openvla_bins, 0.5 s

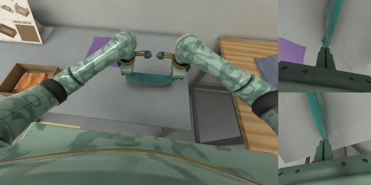R 167 -84 594, 2 29 96, 10 -95 29, 2. L -44 -105 601, 3 27 96, -11 96 -26, 2. Base. Head 7 63. Camera 1400, 0 -45 -89

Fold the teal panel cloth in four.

109 161 128 152 130 125 0 109 161 129 151 130 127 3 128 128 128 128 128
